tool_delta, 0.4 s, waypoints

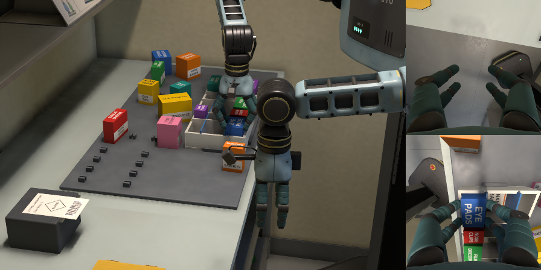R 87 729 1539, 1 100 0, -98 1 19, 38, tips 19 -27 131, 19 28 131, -19 27 131, -19 -27 131. L 127 675 1040, 0 100 0, 6 0 100, 49, tips 19 32 131, 19 -32 131, -19 -32 131, -19 32 131. Base. Camera 810, 0 45 89, 100 0 0

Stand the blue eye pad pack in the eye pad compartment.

R499501493500500500501t500499500i500501500m500501500r500499500 L500500500t500500500i500500500m500500500r500500500 B500500500
